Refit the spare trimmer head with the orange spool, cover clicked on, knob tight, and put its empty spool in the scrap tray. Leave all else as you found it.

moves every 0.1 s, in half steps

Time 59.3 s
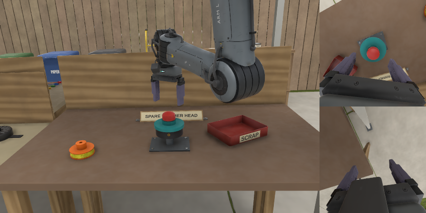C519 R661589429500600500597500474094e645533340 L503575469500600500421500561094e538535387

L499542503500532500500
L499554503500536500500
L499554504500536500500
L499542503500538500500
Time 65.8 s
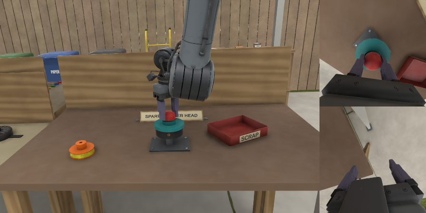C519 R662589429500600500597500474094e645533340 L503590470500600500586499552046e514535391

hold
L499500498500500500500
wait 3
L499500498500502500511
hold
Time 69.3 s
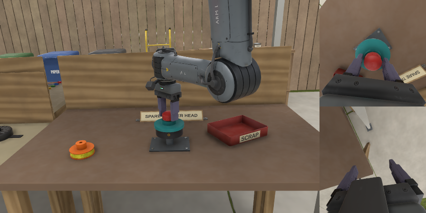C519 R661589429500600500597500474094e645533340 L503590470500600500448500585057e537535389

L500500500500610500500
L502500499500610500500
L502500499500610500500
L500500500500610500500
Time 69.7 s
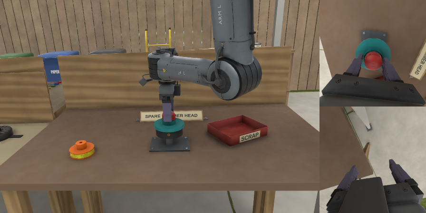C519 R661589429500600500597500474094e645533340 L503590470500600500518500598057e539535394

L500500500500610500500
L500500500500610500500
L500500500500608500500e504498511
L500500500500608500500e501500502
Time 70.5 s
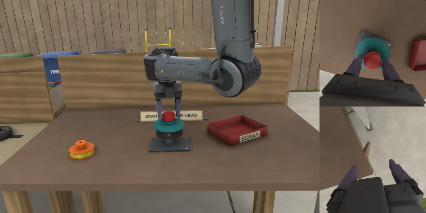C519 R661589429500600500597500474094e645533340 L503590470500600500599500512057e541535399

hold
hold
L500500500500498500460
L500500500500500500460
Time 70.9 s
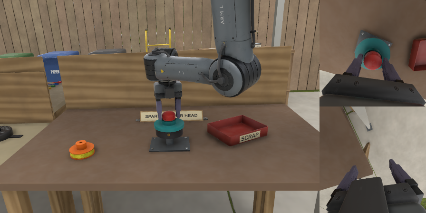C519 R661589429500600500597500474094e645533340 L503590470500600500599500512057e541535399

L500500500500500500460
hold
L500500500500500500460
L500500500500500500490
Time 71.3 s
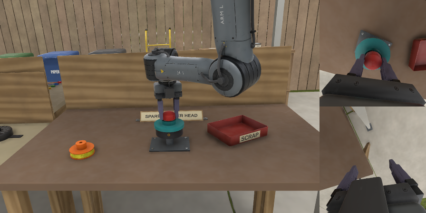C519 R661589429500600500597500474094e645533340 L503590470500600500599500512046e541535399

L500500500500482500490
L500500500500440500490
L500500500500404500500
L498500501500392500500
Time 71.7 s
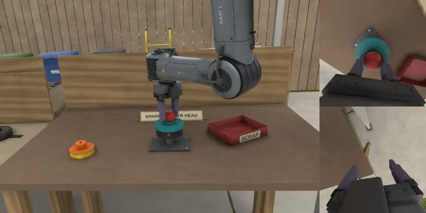C519 R662589429500600500597500474094e645533340 L503590470500600500581500559046e540535395

L498500501500390500500
L498500501500390500500
L497500499500390500500
L497500499500390500500
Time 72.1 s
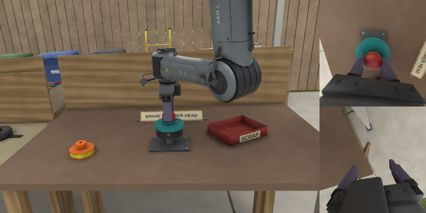C519 R662589429500600500597500474094e645533340 L504590470500600500510500599046e537535390

L497500499500390500500
L497500497500390500500
L497500497500390500500
L497500497500390500500
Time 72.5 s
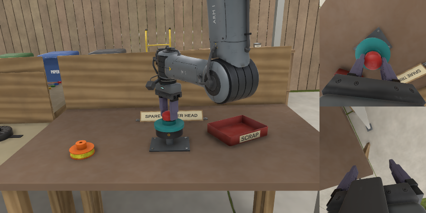C519 R662589429500600500597500474094e645533340 L504590470500600500433500574046e534535386

L497500497500390500500
L496500495500390500500
L498500494500390500500
L498500494500390500500
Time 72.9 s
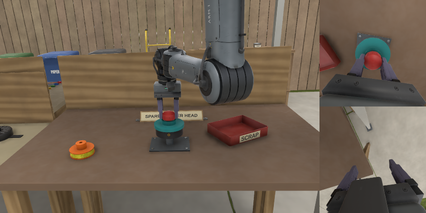C519 R661589429500600500597500474094e645533340 L503590471500600500400500500046e531535384

L498500494500390500500
L498500494500390500500
L500500494500390500500
L501500496500390500500
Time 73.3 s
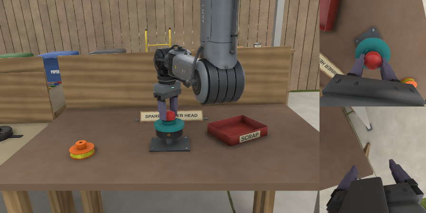C519 R661589429500600500597500474094e645533340 L503590470500600500433500426046e527535383

L501500496499390498500
L501500496499390498500
L501500496500390500500
L501500497500390500500
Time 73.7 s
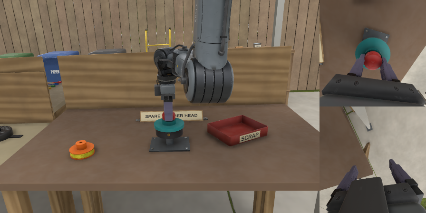C519 R661589429500600500597500474094e645533340 L503590470500600500511500401046e522535385

L501500497500390500500
L501500497500390500500
L502500499500390500500
L502500499502390499500
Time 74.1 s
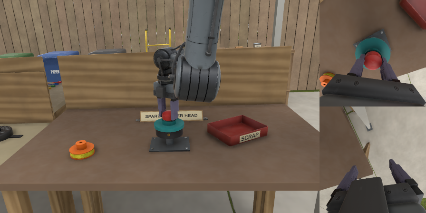C519 R661589429500600500597500474094e645533340 L503590470500600500581500441046e517535388

L500500500502390499500
L500500500500390500500e487498507
L500500500500390500500e499500498
L498500501501390502500e501500497
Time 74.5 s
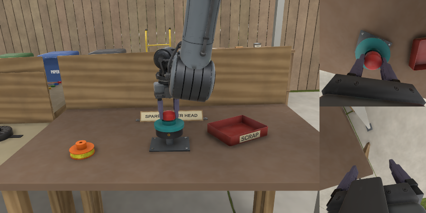C519 R662589429500600500597500474094e645533340 L503590470500600500598500521046e514535390

L498500501501408502500
L498500501500450500500
hold
hold
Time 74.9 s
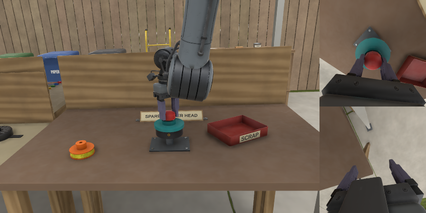C519 R662589429500600500597500474094e645533340 L504590470501600500586500551046e513535391

L496500499501500502511
hold
hold
hold
hold
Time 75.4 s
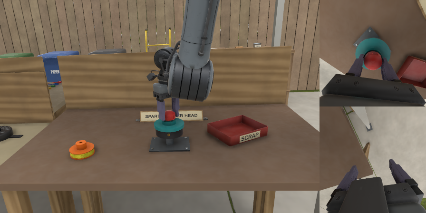C519 R662589429500600500597500474094e645533340 L503590470500600500586500552057e513535391

hold
L503500501500504500500
L503500501500538500500
L500500500500582500500
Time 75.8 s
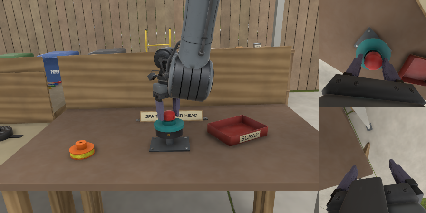C519 R661589429500600500597500474094e645533340 L503590470500600500591500541057e514535390

L499500498500606500500
L500500500500610500500
L500500500500610500500
L500500500500610500500
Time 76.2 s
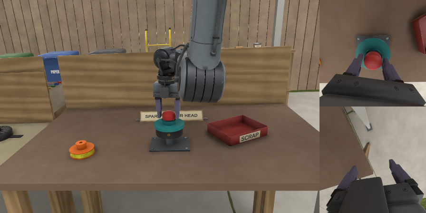C519 R661589429500600500597500474094e645533340 L503590470500600500592500462057e519535386

L502500499500610500500
L503500501500608500500
L500500500500610500500
L500500500500610500500
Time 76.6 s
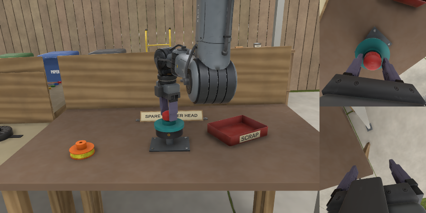C519 R661589429500600500597500474094e645533340 L503590470500600500533500406057e524535384

L500500500500610500500
L500500500500610500500
L500500500500610500500
L500500500500608500500
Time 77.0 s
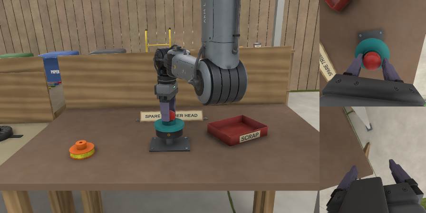C519 R661589429500600500597500474094e645533340 L503590470500600500452500412057e529535383

L501500502500608500500
L501500502500610500500
L500500500500610500500
L499500498500610500500
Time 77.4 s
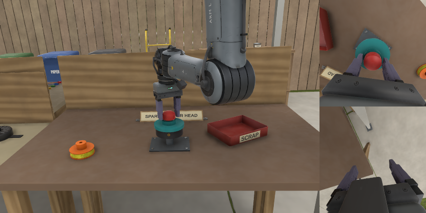C519 R661589429500600500597500474094e645533340 L503590470500600500403500477057e533535384

L500500500500608500500
L501500502498608501500
L500500500498610501500e518500526
L500500500500610500500
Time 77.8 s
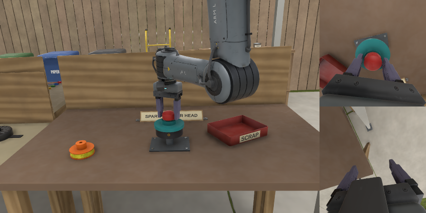C519 R661589429500600500597500474094e645533340 L503590470500600500418500557057e536535388

L502500499500610500500
L500500500500610500500
L500500500499610498500
L500500500500610500500
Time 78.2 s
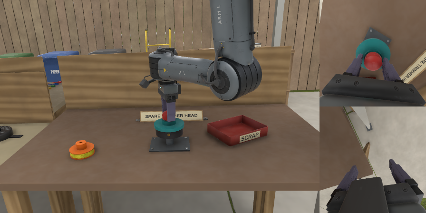C519 R661589429500600500597500474094e645533340 L503590470500600500487500599057e539535393

L500500500500610500500
L499500498498608501500
L501498502500608500500e506498517
L501500502500610500500e502500506
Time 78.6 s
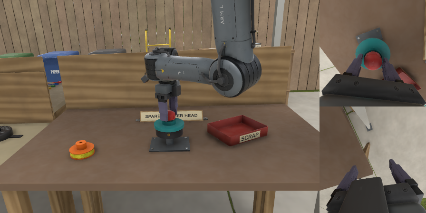C519 R661589429500600500597500474094e645533340 L503589470500600500565500576057e541535398

L499500498500610500500e501500502
L500500500500606500500e500500500
L501500502500572500500
L500500500500530500500
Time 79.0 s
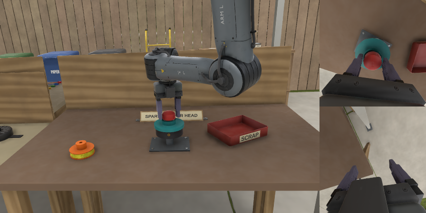C519 R661589429500600500597500474094e645533340 L503590470500600500599500514057e541535399

hold
hold
L500500500500498500460
L500500500500500500460
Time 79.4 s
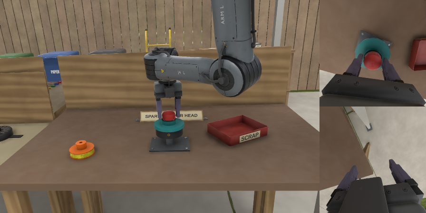C519 R661589429500600500597500474094e645533340 L503590470500600500599500512057e541535399

L500500500500500500460
L500500500500500500460
L500500500500496500490
L500500500500462500490
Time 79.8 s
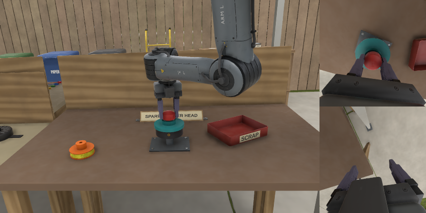C519 R661589429500600500597500474094e645533340 L503590470500600500599500513047e541535399

L500500500500418500490
L500500500500396500500
L500500500500390500500
L500500500500390500500
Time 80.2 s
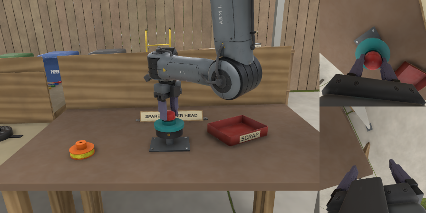C519 R661589429500600500597500474094e645533340 L503589470500600500567500574047e539535394

L500500500500390500500
L497500499500390500500
L497500499500390500500
L497500499500390500500
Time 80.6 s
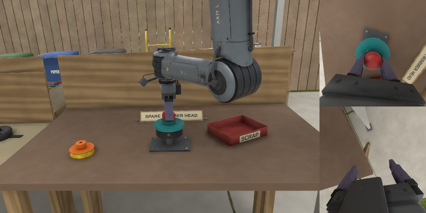C519 R662589429500600500597500474094e645533340 L503589470500600500500500600047e537535388

L497500499500390500500
L499500498500390500500
L499500496500390500500
L499500496500390500500
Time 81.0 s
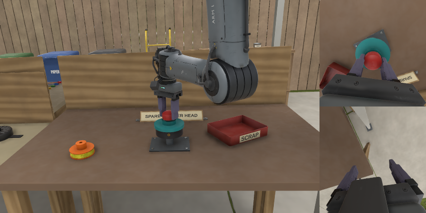C519 R661589429500600500597500474094e645533340 L503589470500600500419500559047e534535385

L499500496500390500500
L499500496500390500500
L499500496500390500500
L499500496500390500500
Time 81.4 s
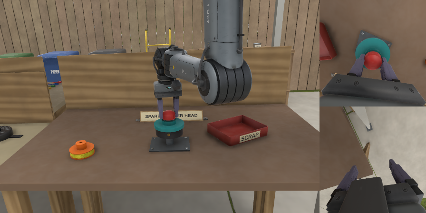C519 R661589429500600500597500474094e645533340 L503589470500600500402500479047e530535383

L501500496500390500500
L501500496500390500500
L501500496500392500500
L501500496500392500500
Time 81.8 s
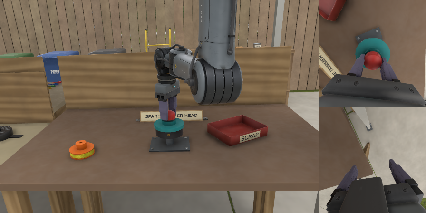C519 R661589429500600500597500474094e645533340 L503589470500600500442500419047e525535384

L501500497500390500500
L501500497500390500500
L501500497500390500500
L501500497500390500500
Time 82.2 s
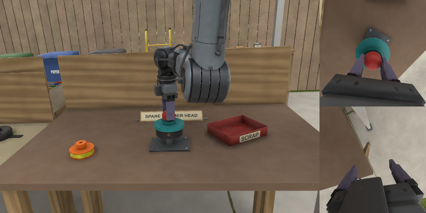C519 R661589429500600500597500474094e645533340 L503589470500600500521500402047e520535386

L501500497500390500500
L501500497500392500500
L499500498500390500500
L500500500500390500500e481498513
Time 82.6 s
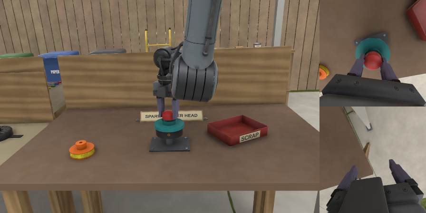C519 R661589429500600500597500474094e645533340 L503589470500600500592500460047e514535389

L500500500500390500500e493500505
L500500500501390502500e498500501
L499500498501394502500e500500500
L497500499501428502500
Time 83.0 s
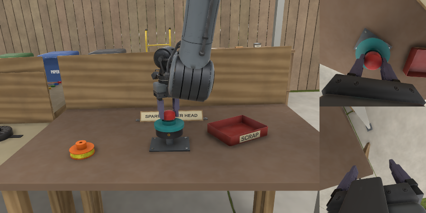C519 R661589429500600500597500474094e645533340 L503589470500600500595500531047e514535390

L497500499500470500500
hold
hold
L497500499501502502511
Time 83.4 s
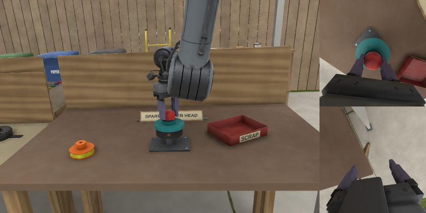C519 R662589429500600500597500474094e645533340 L504589470500600500586500552047e513535390

hold
hold
hold
hold
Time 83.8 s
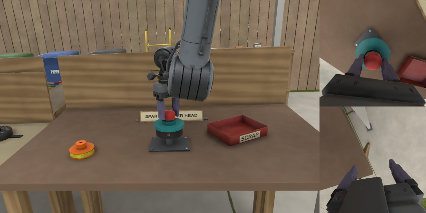C519 R662589429500600500597500474094e645533340 L503589470500600500586500552052e513535390

hold
L501500502500518500500
L500500500500560500500
L502500499500596500500
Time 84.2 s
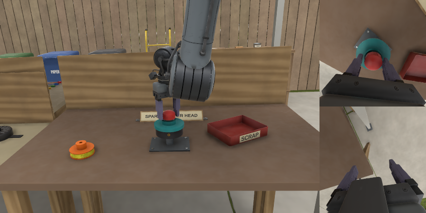C519 R661589429500600500597500474094e645533340 L503589470500600500594500533058e515535389

L502500499500608500500
L500500500500610500500
L498500501500610500500
L501500502500610500500
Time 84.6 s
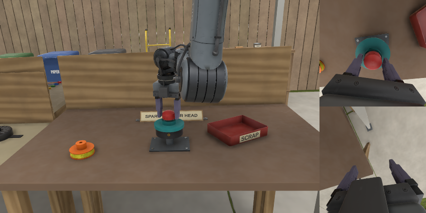C519 R661589429500600500597500474094e645533340 L503589470500600500588500452058e520535386

L501500502500608500500
L500500500500608500500
L499500498500610500500
L500500500500610500500
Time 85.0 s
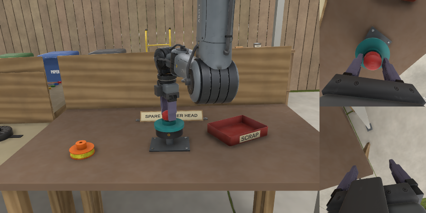C519 R661589429500600500597500474094e645533340 L503589470500600500523500403058e525535384

L500500500500610500500
L500500500500610500500
L500500500500610500500
L501500502500608500500
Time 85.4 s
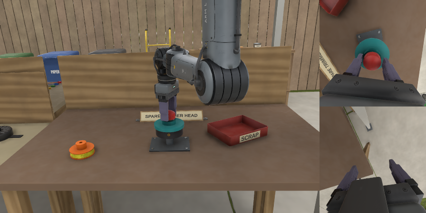C519 R661589429500600500597500474094e645533340 L503589470500600500452500412058e529535383

L501500502500610500500
L500500500500610500500
L502500499500610500500
L502500499500610500500
